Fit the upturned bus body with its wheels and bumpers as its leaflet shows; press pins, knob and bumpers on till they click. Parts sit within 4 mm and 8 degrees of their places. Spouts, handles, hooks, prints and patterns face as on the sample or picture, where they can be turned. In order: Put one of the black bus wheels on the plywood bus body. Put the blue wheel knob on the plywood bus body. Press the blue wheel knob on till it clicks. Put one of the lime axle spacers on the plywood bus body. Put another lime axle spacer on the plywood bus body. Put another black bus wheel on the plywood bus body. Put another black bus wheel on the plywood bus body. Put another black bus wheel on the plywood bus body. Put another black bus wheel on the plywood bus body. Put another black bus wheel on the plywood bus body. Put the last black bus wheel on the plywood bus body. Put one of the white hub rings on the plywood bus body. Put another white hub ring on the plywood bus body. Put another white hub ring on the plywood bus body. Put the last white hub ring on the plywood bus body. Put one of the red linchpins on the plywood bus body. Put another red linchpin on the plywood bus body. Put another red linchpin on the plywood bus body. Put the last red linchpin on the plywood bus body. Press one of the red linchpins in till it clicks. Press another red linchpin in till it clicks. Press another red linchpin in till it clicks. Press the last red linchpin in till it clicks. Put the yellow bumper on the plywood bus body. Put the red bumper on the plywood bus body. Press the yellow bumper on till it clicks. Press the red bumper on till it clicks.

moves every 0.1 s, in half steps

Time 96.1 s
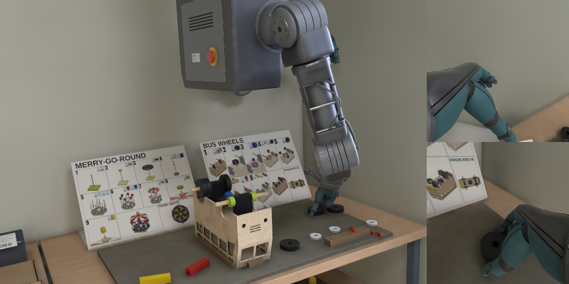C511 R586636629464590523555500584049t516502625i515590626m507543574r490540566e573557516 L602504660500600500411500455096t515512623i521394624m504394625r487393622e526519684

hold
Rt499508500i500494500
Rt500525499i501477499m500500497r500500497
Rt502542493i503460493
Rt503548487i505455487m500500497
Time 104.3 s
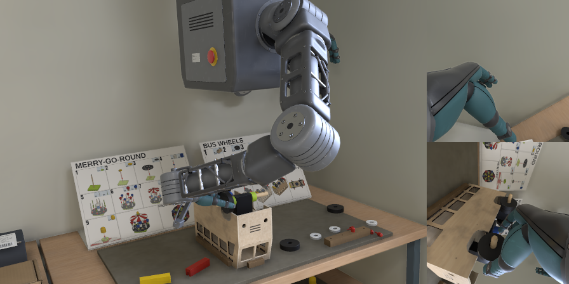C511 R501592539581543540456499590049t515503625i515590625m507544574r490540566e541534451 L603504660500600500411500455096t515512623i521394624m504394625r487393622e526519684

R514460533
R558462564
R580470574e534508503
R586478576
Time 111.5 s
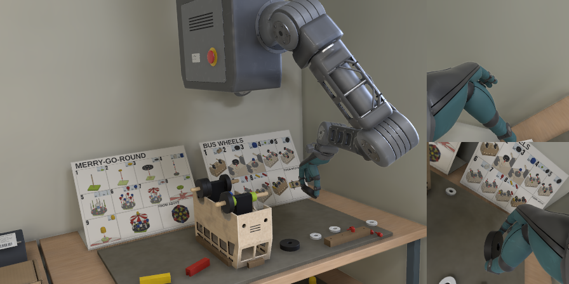C511 R572607596495600493462504593038t515509625i515579625m507545563r490544556e595545489 L602504660500600500411500455096t515512623i521394624m504394625r487393622e526519684

R459476448486496538500t501523497i503478496
R458478448484498537500t501528496i503474495
R456478447484498537500t502528496i503474494
R454478445484496537500t502527496
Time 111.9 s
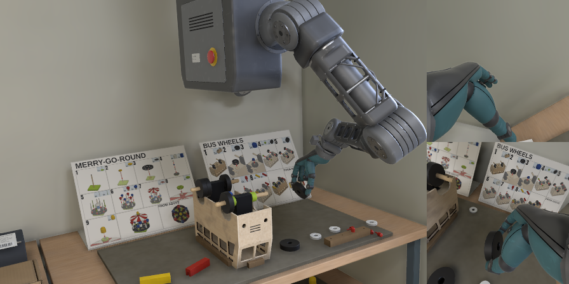C511 R563601584470594483459503591037t514510624i515578625m507545563r490544556e596542483 L602504660500600500411500455096t515512623i521394624m504394625r487393622e526519684

R453478443484496537500t502526496
R449480440484496537500t502525496i502476495
R446480437484496537500
R439480431484496537500
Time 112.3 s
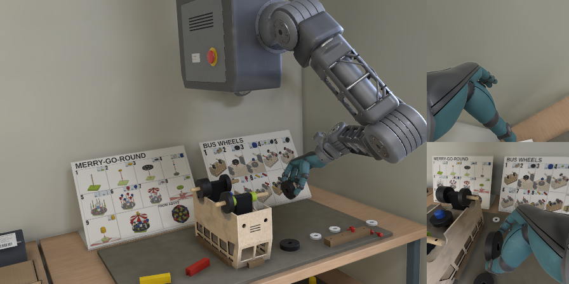C511 R551596572447580472456502590037t514510624i515578625m507545563r490544556e595540477 L602504660500600500411500455096t515512623i521394624m504394625r487393622e526519684

R435480430485498535500t502523497i502477496
R444488444489498528500t502522497i502478496
R460496463493498519500i502479496
R479500484t502520498i503480497
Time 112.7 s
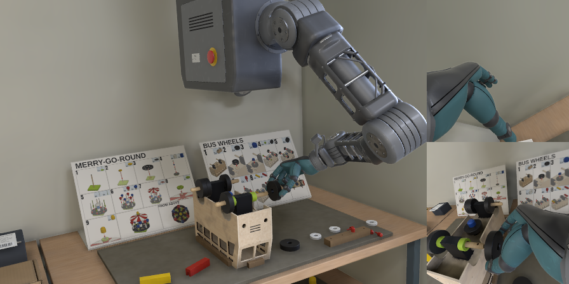C511 R540593560433566466454500589037t514510624i514579625m507545563r490544556e591538470 L602504660500600500411499455096t515512623i521394624m504394625r487393622e526519684

hold
Rt501519498i502481497
R500500500t502521498i502479496
Rt502523497i502477495
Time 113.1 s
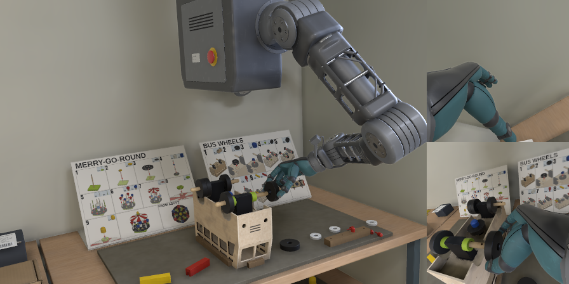C511 R539593559433565465454500589037t514510624i515579626m507545563r490544556e591538470 L602504660500600500411500455096t515512623i521394624m504394625r487393622e526519684

R497502497
R495504497500502498500i502478496
R489504495
R485502492500500498500
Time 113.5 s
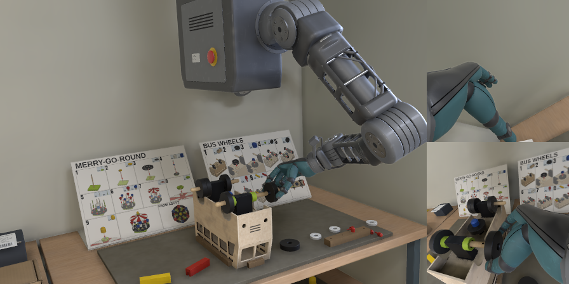C511 R538594558433566466455500589037t514510624i515579625m507545563r490544556e590538469 L602504660500600500411500455096t515512623i521394624m504394625r487393622e526519684

R476500488t501522497i502479496
R469500484
R464500480
R465500483
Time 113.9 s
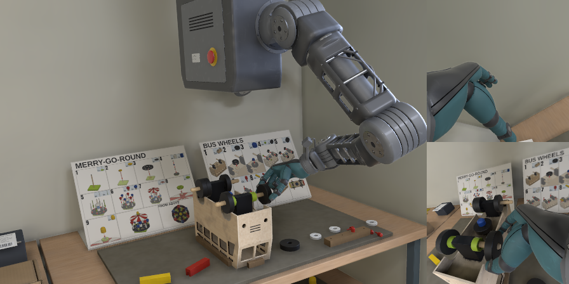C511 R532594555433566466455500589037t514510624i515579625m507545563r490544556e589538467 L602504660500600500411500455096t515512623i521394624m504394625r487393622e526519684

R474500487
R484500492
R491498496
R495500497
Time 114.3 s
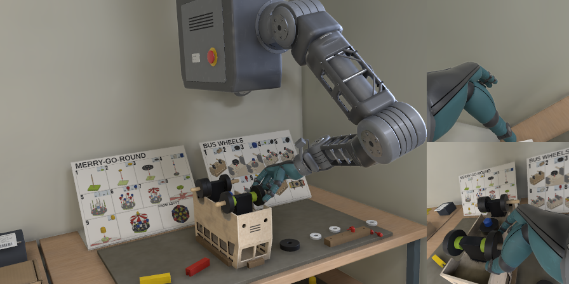C511 R528594553433566466455500589037t514510624i515579625m507545563r490544556e587537465 L602504660500600500411500455096t515512623i521394624m504394625r487393622e526519684

hold
hold
hold
Rt501511500i501489499
Rt500499500i500499500
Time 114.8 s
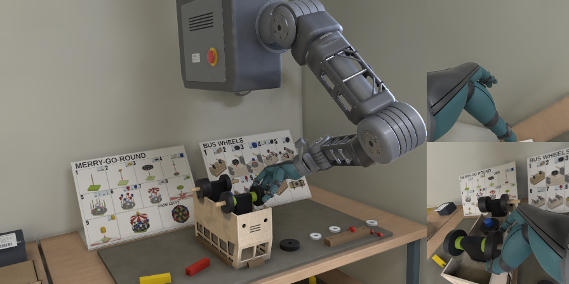C511 R527594553433566466455500589038t514509624i515579626m507545563r490544556e587537465 L602504660500600500411500455096t515512623i521394624m504394625r487393622e526519684

Rt500498500i500502500
Rt500496500i500504500
Rt500493500i500509500m500499503r500499502
Rt501494500i500510500m500499507r500499505
Rt501499500i500506500m500498507r500499505
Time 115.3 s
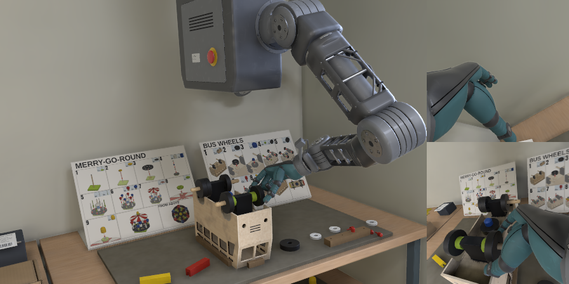C511 R527594553433566466455500589048t514503624i515588626m507544566r490543558e587537465 L602504660500600500411500455096t515512623i521394624m504394625r487393622e526519684

Ri500501500m500499507r500499505
Rm500500505r500499505
Rr500498504
Rt500501500r500499503
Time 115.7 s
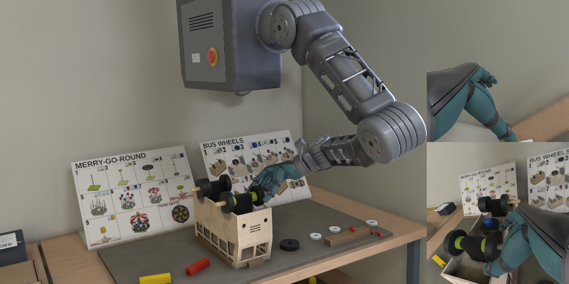C511 R527594553433566466455500589047t515504624i515589626m507544573r490541565e587537465 L602504660500600500411500455096t515512623i521394624m504394625r487393622e526519684

Rm500500501r500499502
hold
R511494505t500498500i500502500
R531482516
R547474524505498495500
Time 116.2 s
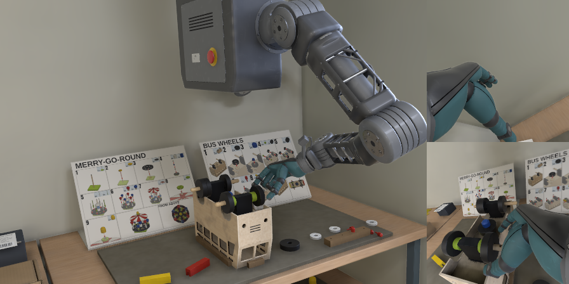C511 R531591555433566466455500589049t515503624i515590626m507543574r490540566e588537465 L602504660500600500411500455096t515512623i521394624m504394625r487393622e526519684

R551472525514494487500
R547478518522490479500
R544484513527488476500
R537498507527486476500
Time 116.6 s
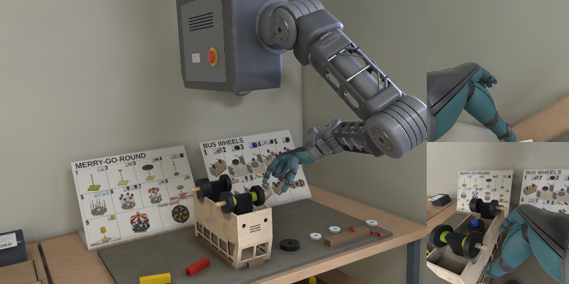C511 R541588559446580473448493585049t515503624i515591626m507543574r490540566e592535466 L602504660500600500411500455096t515512623i521394624m504394625r487393622e526519684

R528512503527486474500
R518524501527488476500e505486489
R511530497525488475500
R509534496525488475500
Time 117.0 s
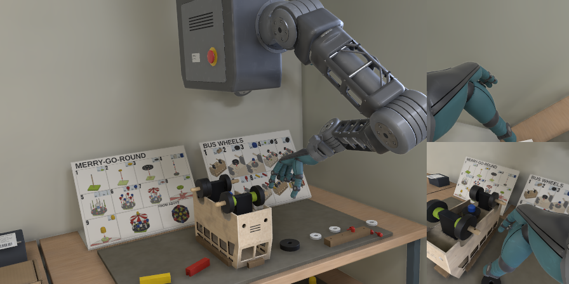C511 R546594559464592485439488578049t515503624i515591626m507543574r490540566e593532464 L603504660500600500411500455096t515512623i521394624m504394625r487393622e526519684

R505534497527488476500
R501534496527488476500
R501534496527488474500
R500532498527488474500
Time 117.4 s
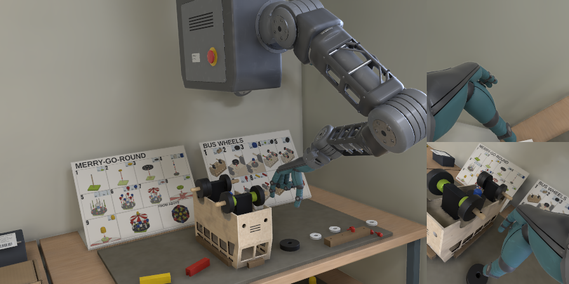C511 R547601560481598501430485570049t515503624i515591626m507543574r490540566e591531461 L602504660500600500411500455096t515512623i521394624m504394625r487393622e526519684

R501534496527488474500
R501534494525488475500
R501534496525486475500
R500534498527486476500
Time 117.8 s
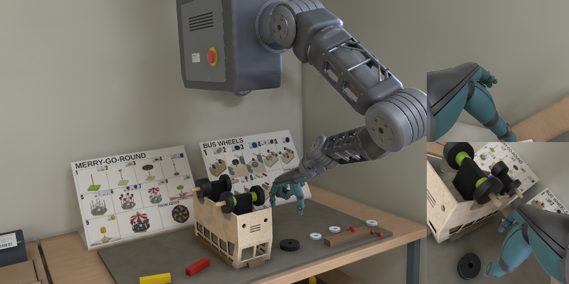C511 R548608560497598519422486560049t515503624i515591626m507543574r490540566e589530458 L602504660500600500411500455096t515512623i521394624m504394625r487393622e526519684

R501536496527488476500
R501538494527488476500
R499540496527488474500
R501542496527488474500
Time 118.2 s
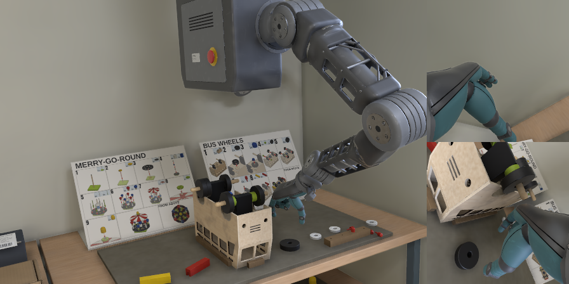C511 R548616560512592538415490551049t515503624i515591626m507543574r490540566e587529456 L602504660500600500411500455096t515512623i521394624m504394625r487393622e526519684

R501544496527488476500
R503546497527488476500
R501550496527488476500
R499548496522490479500
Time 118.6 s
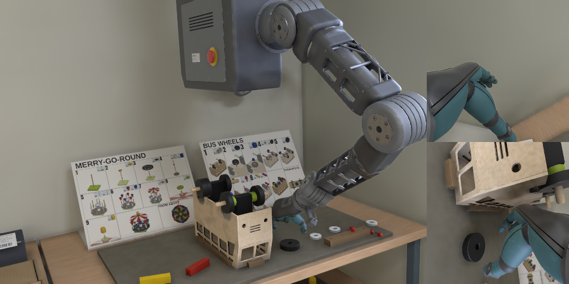C511 R549625559523580556410496542049t515503624i515591626m507543574r490540566e587531458 L602504660500600500411500455096t515512623i521394624m504394625r487393622e526519684

R500538498517492484500
R502522500511494490500
R502510500
hold
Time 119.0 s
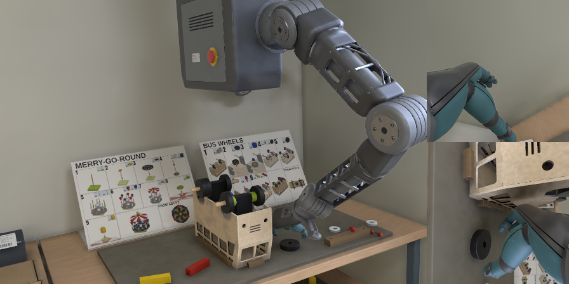C511 R550629560525575562408499539049t515503624i515591626m507543574r490540566e590532462 L603504660500600500411500455096t515512623i521394624m504394625r487393622e526519684

hold
hold
R499512498
R499524498
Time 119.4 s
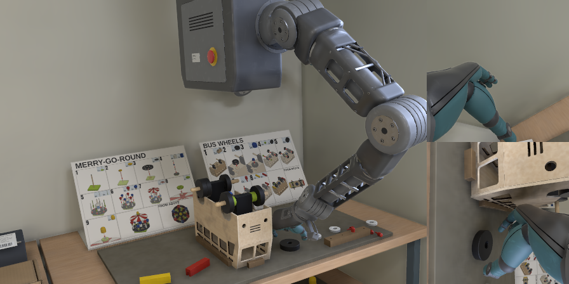C511 R549630559525575561408499539049t515503624i515591626m507543574r490540566e590533462 L602504660500600500411500455096t515512623i521394624m504394625r487393622e526519684

R500530498
R500528500
R500524500
R500516500
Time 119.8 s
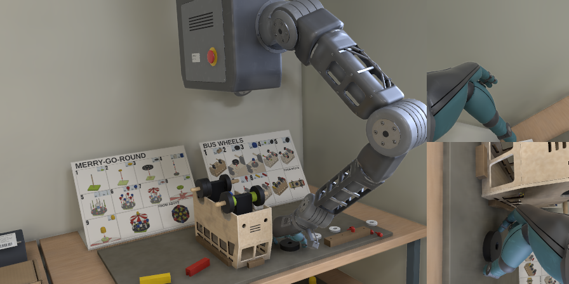C511 R549636559525575561408499539049t515503624i515591626m507543574r490540566e592535466 L602504660500600500411500455096t515512623i521394624m504394625r487393622e526519684

hold
hold
hold
Rt500512500i500489500
hold
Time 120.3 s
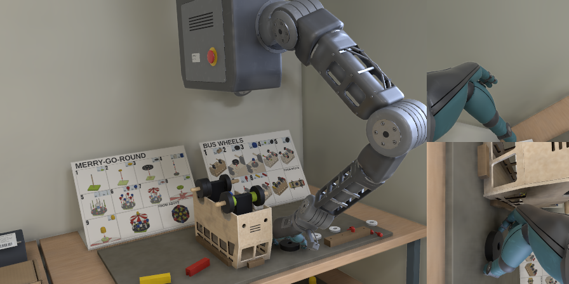C511 R549636559525575561408499539042t514507625i515586626m507543574r490540566e592535467 L602504660500600500411500455096t515512623i521394624m504394625r487393622e526519684

Ri500490500
Rt501515499i501486499m500500499r500500499
Rt503532494i503469494m500500497r500500497
Rt504545486i505456486
Rm500500497r500500497
Ri504457486m500500497r500500497
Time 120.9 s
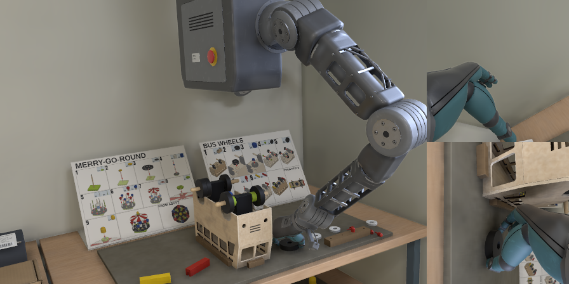C511 R549636560525575562408499539033t514514624i518582626m507544571r490540563e592535467 L603504660500600500411500455096t515512623i521394624m504394625r487393622e526519684

R499504498498500500500t504534491i501465490m500500497
Rt505527494i498471493m500500497r500500497
Rt508522496i494476495m500500497r500500497
R499504498499500498500t507517498i499483497m500500497
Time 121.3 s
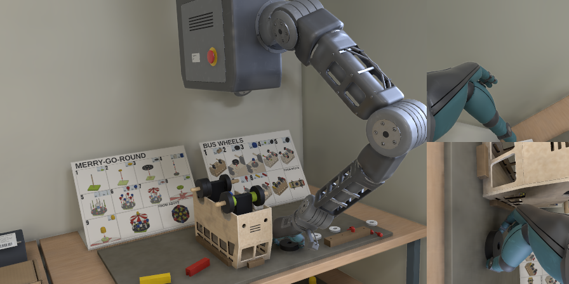C511 R549636559525575561408499540034t515513624i515581626m507544567r490540560e592535467 L602504660500600500411499455096t515512623i521394624m504394625r487393622e526519684

R500500500t503513499i500488499m500500497r500501497
Rt502510499i501491499m500500497
Rt502509499i501492499m500501498
R500486500t502514499i501486499r500502499
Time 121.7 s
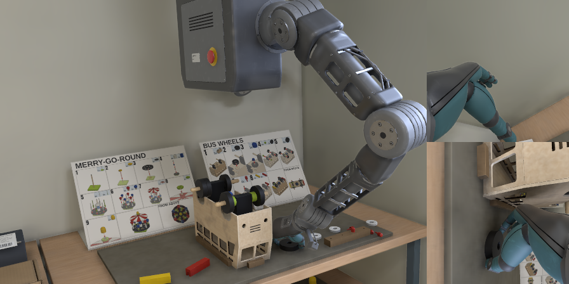C511 R549636559526575561408500540035t515513624i515582625m507544564r490541557e591535466 L602504660500600500411500455096t515512623i521394624m504394625r487393622e526519684

R498458500t502522497i502477497m500501500r500501500
R498430501494504509500t502532493i504467493
R501414502483508518500
R505412505477510527500t501532493i503469493m500500499r500501499
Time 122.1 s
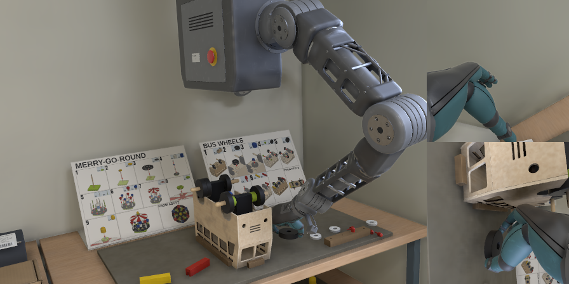C511 R549624559523580556409496542035t516513624i516581626m507545564r490542557e587531458 L602504660500600500411500455096t515512623i521394624m504394625r487393622e526519684

R505418505474510529500t501530493i502471493e498474475
R505426505474508529500t501528494i502472494e506480485
R500430506474508529500t501524496i503476496e512484493
R502436509474510529500t500521497i503480497
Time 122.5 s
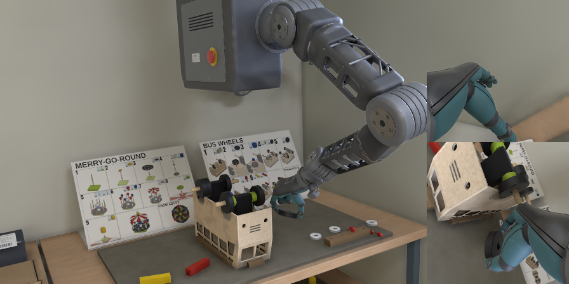C511 R549609559508592539414487549035t516513624i514581625m507545563r490543556e588526454 L602504660500600500411500455096t515512623i521394624m504394625r487393622e526519684

R498440514474510530500t499518498i502482498
R493446521474510530500t499516498i501485498
R488450530474510529500t500515498
R482460537474510529500t501519497i501482497
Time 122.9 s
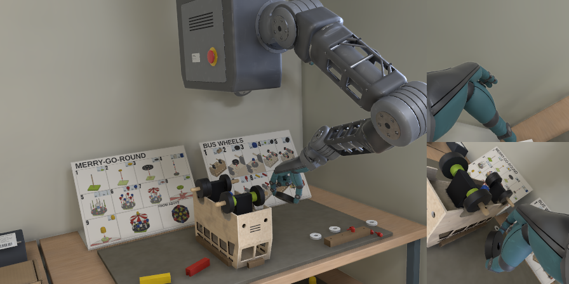C511 R547598562491597521421480558036t515512624i515581625m507545563r490543556e592528458 L602504660500600500411500455096t515512623i521394624m504394625r487393622e526519684

R481468543476510529500t501523496i502478496
R478478546474510530500t502526496i503475496
R476484547474510529500
R473490549474510529500i503476496
